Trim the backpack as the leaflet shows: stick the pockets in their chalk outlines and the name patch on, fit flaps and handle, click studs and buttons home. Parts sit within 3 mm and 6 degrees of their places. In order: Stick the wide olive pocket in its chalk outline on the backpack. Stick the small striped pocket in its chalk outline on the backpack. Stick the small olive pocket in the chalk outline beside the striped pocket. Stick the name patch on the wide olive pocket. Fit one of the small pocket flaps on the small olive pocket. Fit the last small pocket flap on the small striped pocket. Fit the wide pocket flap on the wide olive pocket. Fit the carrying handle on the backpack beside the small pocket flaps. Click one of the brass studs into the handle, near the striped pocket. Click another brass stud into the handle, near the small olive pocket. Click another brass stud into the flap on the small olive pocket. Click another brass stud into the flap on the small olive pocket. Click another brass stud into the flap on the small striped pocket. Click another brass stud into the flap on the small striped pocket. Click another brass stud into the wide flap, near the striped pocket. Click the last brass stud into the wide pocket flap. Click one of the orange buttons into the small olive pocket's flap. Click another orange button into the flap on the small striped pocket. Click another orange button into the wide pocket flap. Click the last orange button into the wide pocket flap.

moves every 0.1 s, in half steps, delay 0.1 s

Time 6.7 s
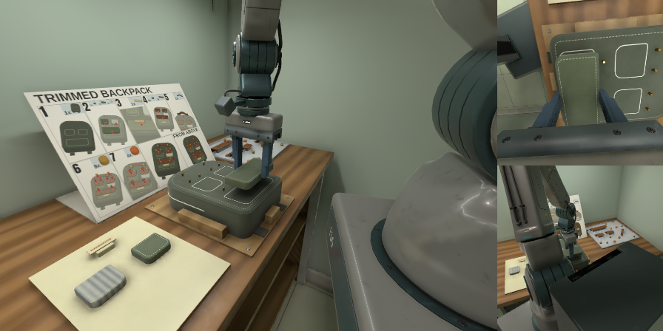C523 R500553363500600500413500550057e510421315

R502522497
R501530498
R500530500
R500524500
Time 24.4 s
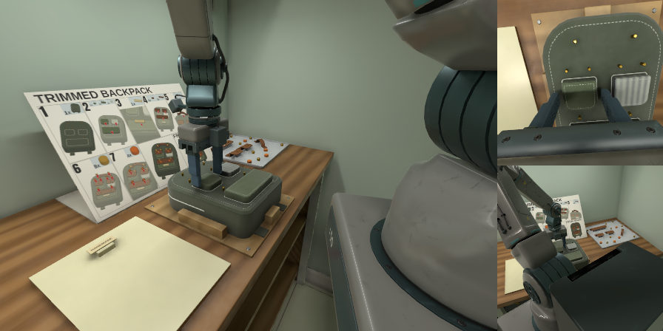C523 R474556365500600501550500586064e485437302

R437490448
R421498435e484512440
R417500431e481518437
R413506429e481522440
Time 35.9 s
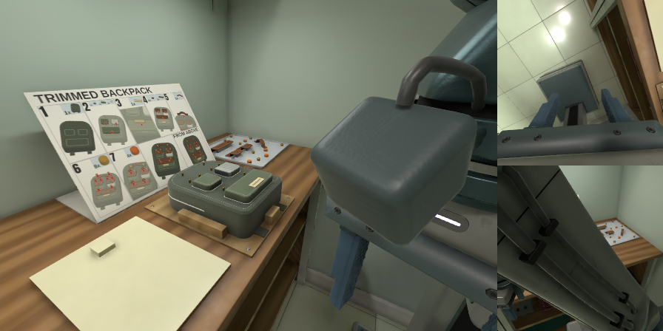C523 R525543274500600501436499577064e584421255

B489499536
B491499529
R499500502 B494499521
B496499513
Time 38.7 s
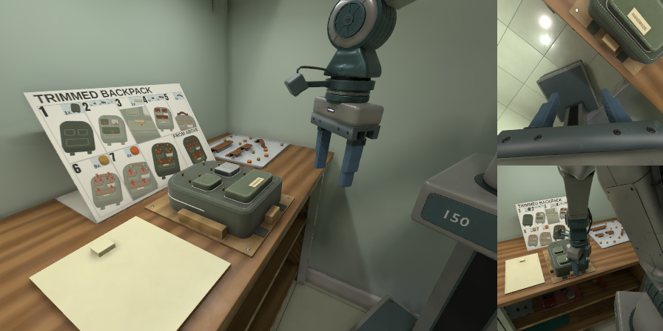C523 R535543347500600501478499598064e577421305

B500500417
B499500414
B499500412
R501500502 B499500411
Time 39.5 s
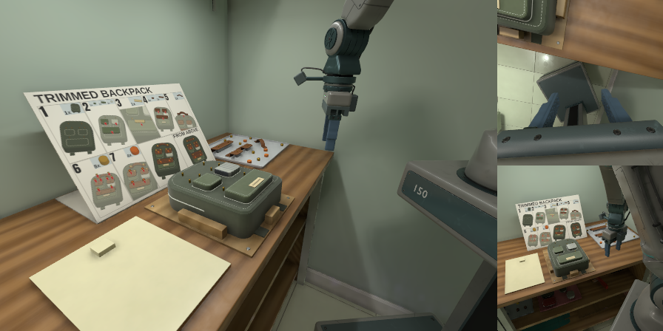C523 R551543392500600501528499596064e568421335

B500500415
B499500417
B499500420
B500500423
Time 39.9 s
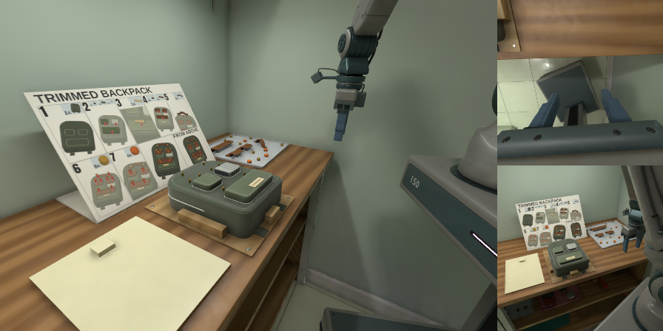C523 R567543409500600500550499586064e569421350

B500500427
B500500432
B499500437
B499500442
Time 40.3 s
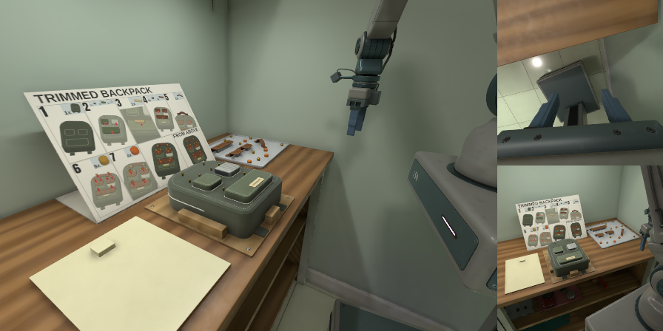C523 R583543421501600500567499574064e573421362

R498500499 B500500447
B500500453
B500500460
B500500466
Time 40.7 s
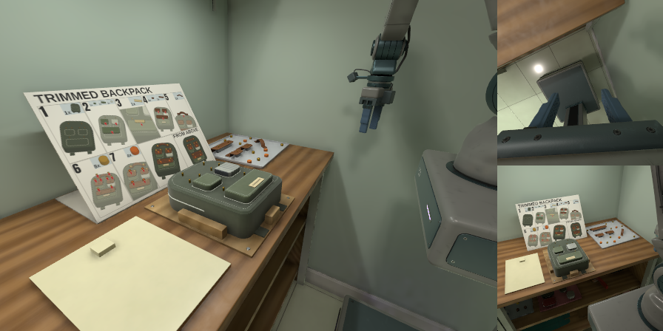C523 R596544427501600500578499563064e577421369

B500500472
B500500479
B500500486
R498500500 B500500493
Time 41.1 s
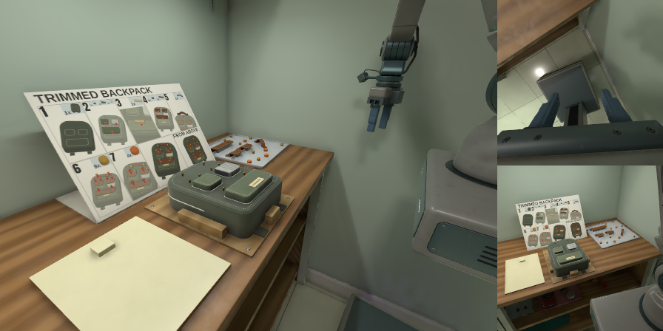C523 R603543429501600500582499557064e579421373

hold
hold
B500500500
B504500502
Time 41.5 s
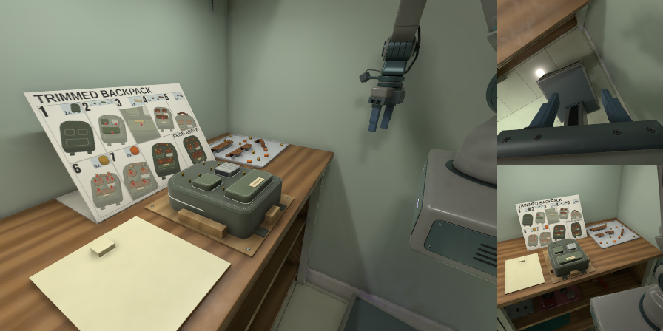C523 R603544430501600500583499556064e579421373

B515500506
B531500512
B545501518
B554501523
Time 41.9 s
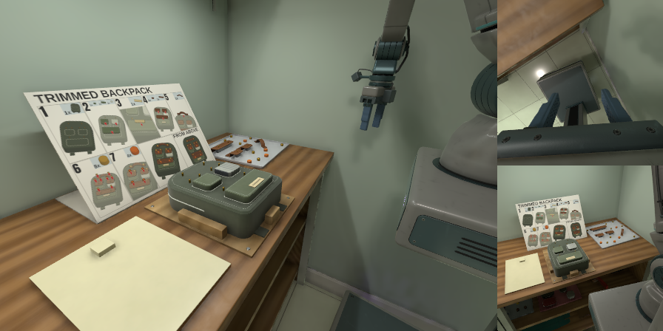C523 R592543436500600500581499558064e569421379

R498500500 B559502524
B560502523
B557501521
B549501517
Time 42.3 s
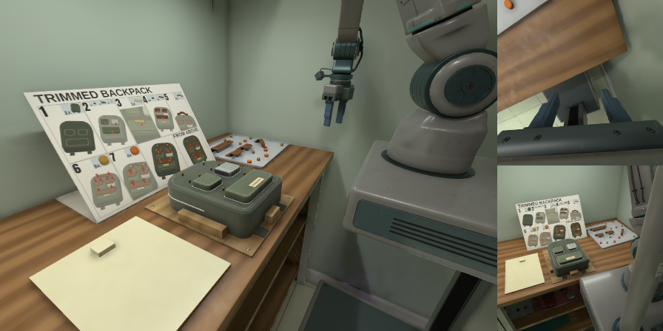C523 R565544447501600500577499564064e546421389

B537501514
B522501509
hold
hold
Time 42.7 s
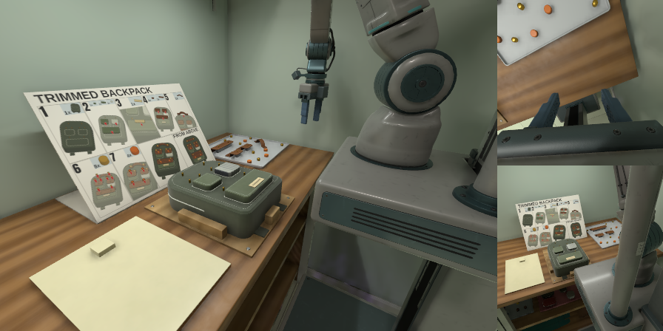C523 R553544452501600500575499566064e536421393

hold
hold
hold
hold
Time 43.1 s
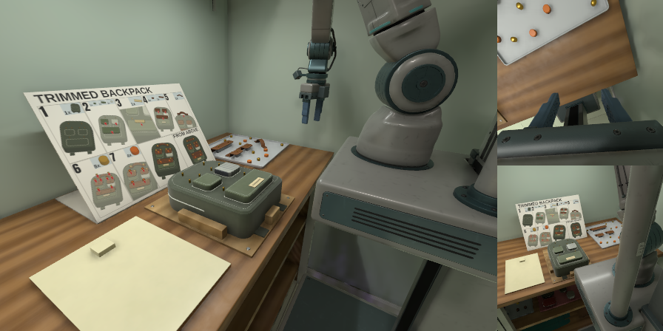C523 R554544452501600500575499566064e537421393

R481506500500498500500 B500500500
R459512504500494500500
R433520507500490500500
R415526505500486500500
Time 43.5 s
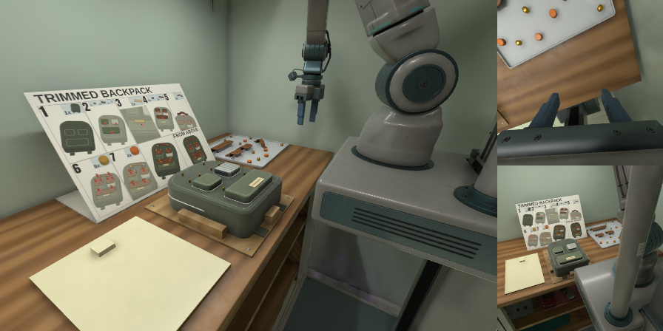C523 R546546453501600500573499569064e533423393

R401530508500484500500e447532496
R397530508500484500500e445536496
R395530508499486502500e447538496
R395530508499484502500
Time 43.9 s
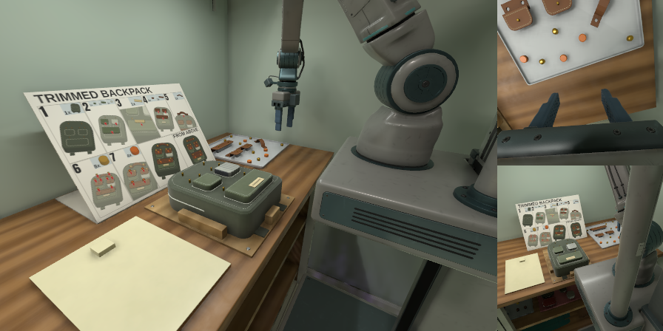C523 R525552455501600500565499576064e522431392

R395532508501484502500
R395532508501484502500
R395530508499484502500
R397530508500484500500e451550497
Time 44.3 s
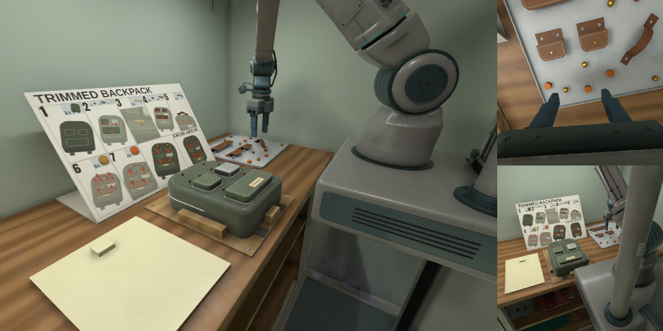C523 R503559456500600500555500583064e512440392

R401532509500486500500e453554498
R410534506499486502500e460550502
R438534506e472540508
R465530504501496502500
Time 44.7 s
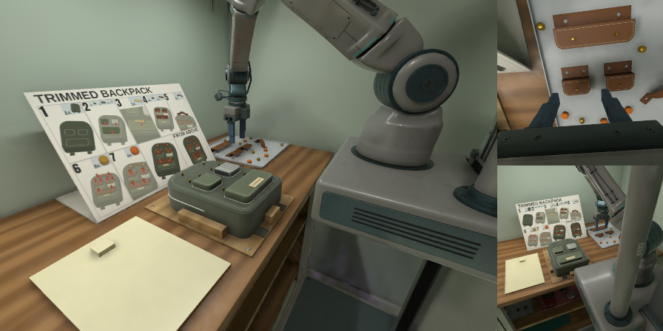C523 R485566458500600500547500588064e503450393

R487518502
hold
R500500500500500500500
hold
R500502500
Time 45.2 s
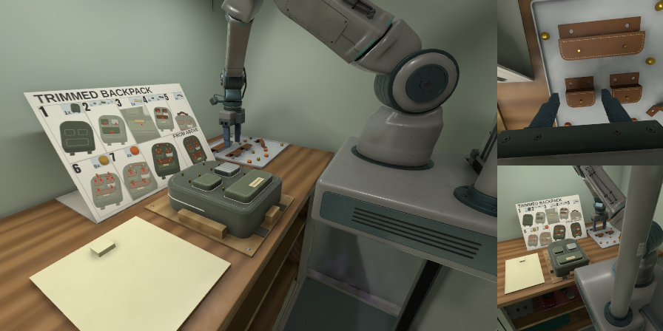C523 R483568458500600501547500588064e502452393

R499514502
R498530501
R498542501
R499542502
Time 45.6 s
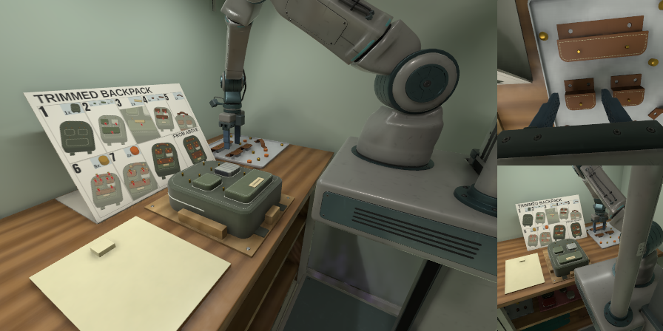C523 R483572458500600500547500588064e500456395

R502532501
R500520500
R500510500
R500504500
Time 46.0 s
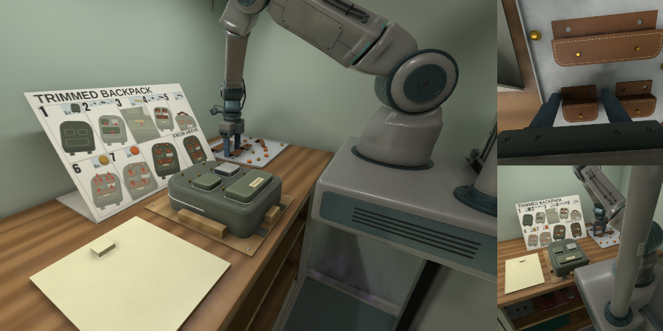C523 R482578458500600501547500588064e499458397

hold
R500500500500500500478
hold
hold
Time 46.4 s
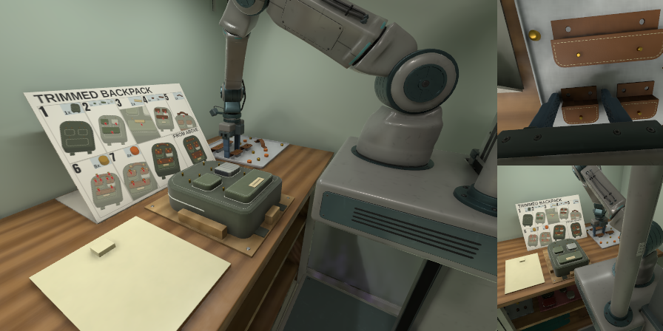C523 R482579459500600501547500588053e499459397

hold
hold
hold
R500482500
R499462496
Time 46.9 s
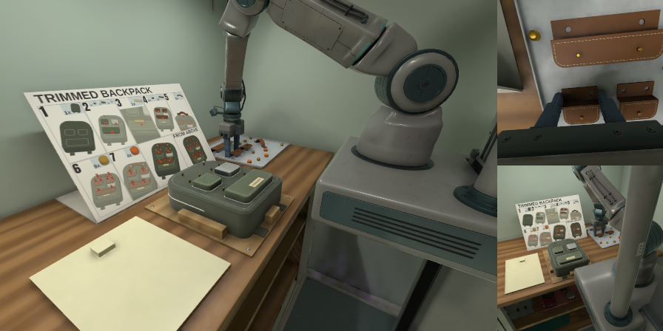C523 R482578459500600501547500588054e499458397

R496446478e511464464
R493438456e514458446
R489440428e517452430
R486448408
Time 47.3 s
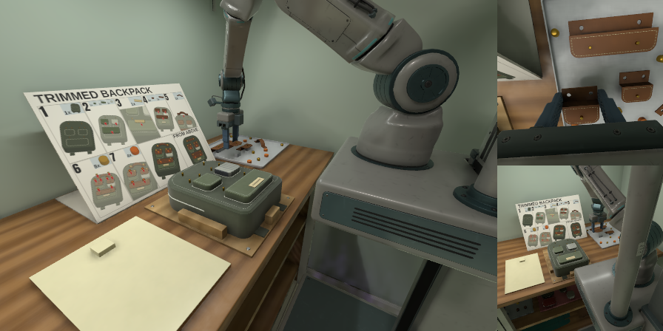C523 R481566450500600501547500588054e503449387

R483454399500502500500
R481456398
R482462394e530466417
R483470392499502498500
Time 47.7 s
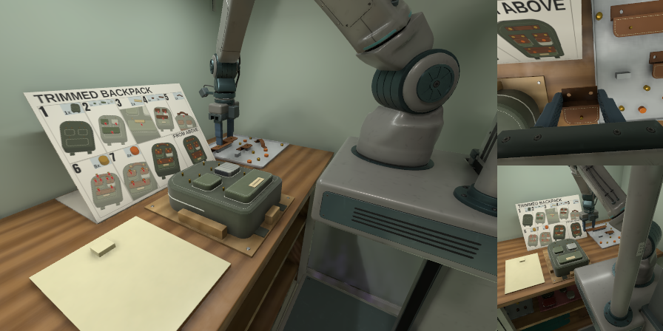C523 R477556428499600501548500588054e509439369

R481482390
R481490390500502500500
R482496388e525490430
R482500388e524496430
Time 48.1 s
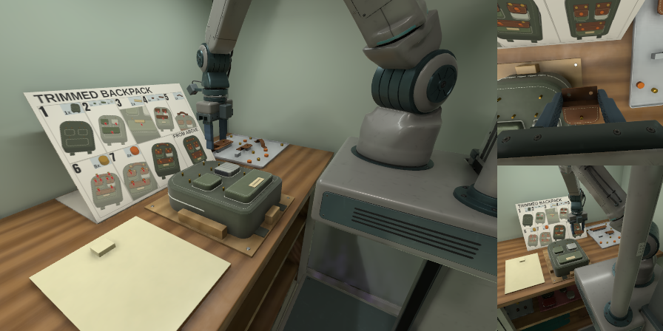C523 R473554405500600501549499587054e515436354

R482504388498502499500e522500434
R481504390e526502437
R483504392e524504441
R484506401500502500500e521508446
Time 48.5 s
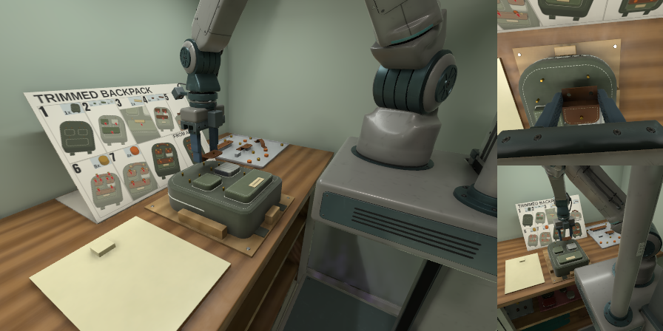C523 R469554381500600500550500587054e520436340

R487512427e510510461
R493516456e501510477
R498512480e499506491
Re501502498
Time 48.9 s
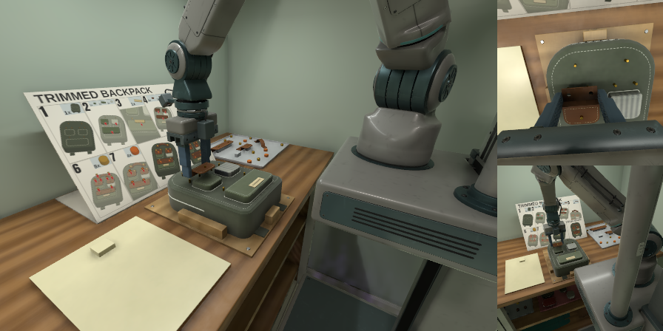C523 R467557370500600501551500586054e521438334

hold
hold
R498508501
R495516503
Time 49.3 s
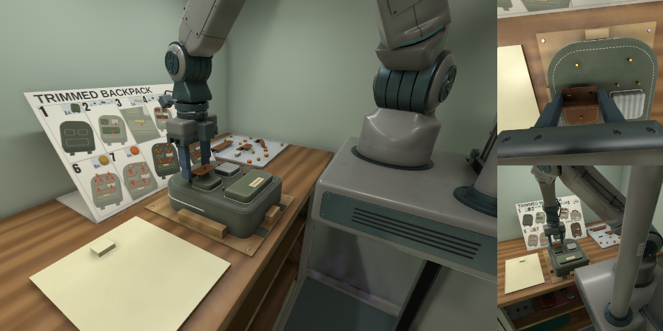C523 R467558370500600500551500586054e521439334

R495518503
R497514503
R500512500
R500512500
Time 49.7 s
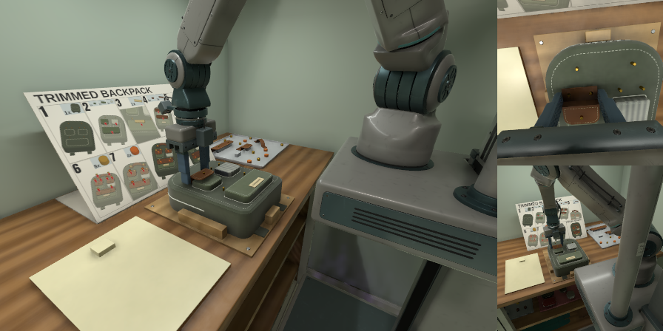C523 R466561371500600501551500586054e518441335

R500508500
hold
hold
R500500500
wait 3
R500500500500500500511
hold
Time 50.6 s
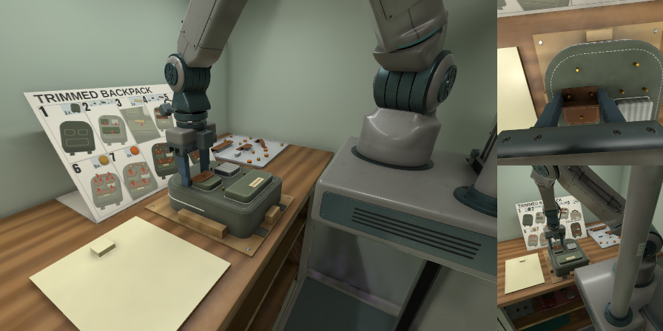C523 R466562371500600500551500586054e518441335

hold
hold
R500492500
R501472502
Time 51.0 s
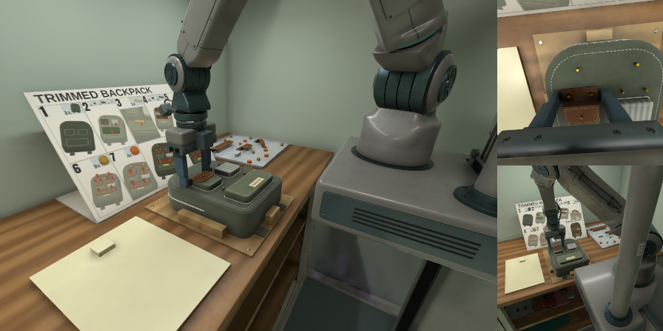C523 R466561371500600501551500586065e518441335

R501450502
R503430505
R504428522
R512442556500498500500e522472525
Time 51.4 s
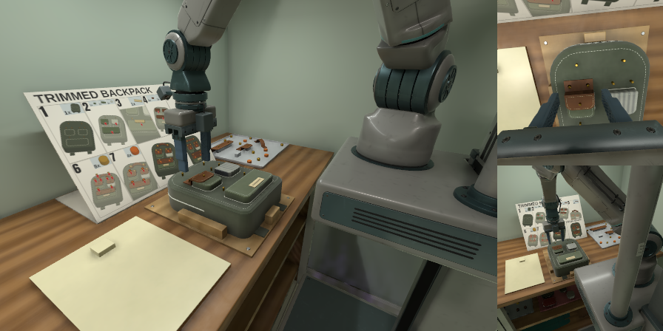C523 R467549372499600501550500586065e525434336

R520468586
R523492601
R525508604
R525516604
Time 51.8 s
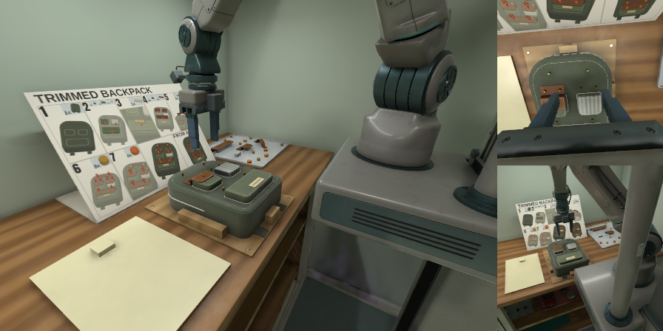C523 R472545392500600500550500587065e523431347

R524516606500498500500e467508555
R524514606
R525514604
R525516604
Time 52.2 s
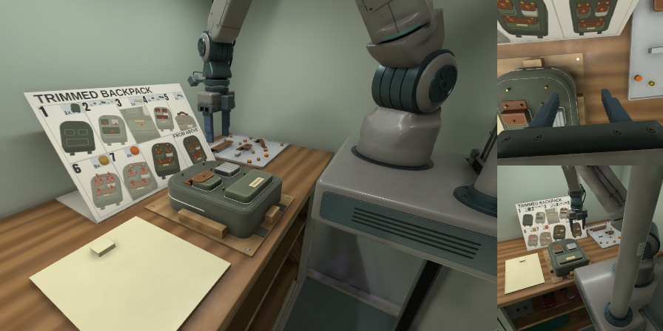C523 R477549414500600500549500587065e517433360

R526516606
R525516604502498499500e472522565
R525514604e474526565
R523514603500498500500e478526571
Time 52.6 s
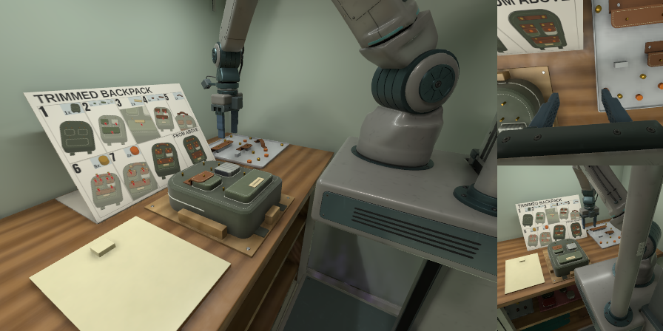C523 R482552436501600501548499588065e511437374

R524516606e481528576
R527516604e485530575
R525516604e487532576
R525518604e491536577
